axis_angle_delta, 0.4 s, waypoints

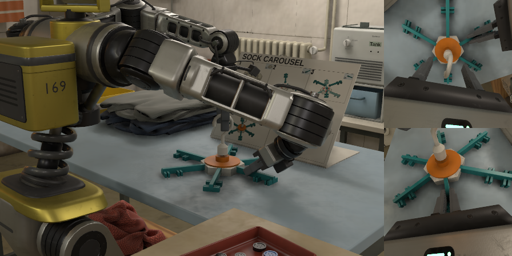R 416 -181 821, -4 77 -64, 100 4 0, 9. L 412 -88 929, 0 0 -100, -66 -75 0, 70. Base. Camera -566 -936 1269, 69 68 -26, 70 -71 0

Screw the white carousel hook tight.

right position: 0.0 0.0 0.0; gripper: 0.0
left gripper: 0.0
base: 0.0 0.0 0.0
